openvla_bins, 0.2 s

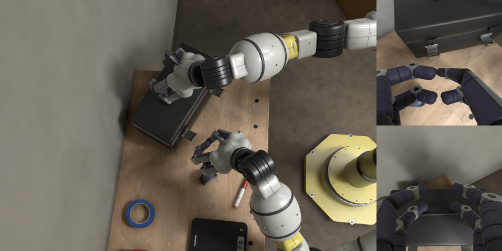R -85 -186 1369, -50 -8 86, 53 -82 22, 65, tips 29 -45 235, 29 45 235, -29 45 235, -29 -46 234. L 81 69 1411, -39 -18 90, 71 -68 17, 0, tips 0 4 236, 29 -19 174, -29 -18 173, -29 18 173. Camera 1492, -7 -32 -95

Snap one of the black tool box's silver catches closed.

119 127 145 128 128 128 83 128 128 128 128 128 128 128 128 128 128 128 128 116 125 145 128 128 128 0 129 127 129 128 128 128 128 128 128 128 128 128
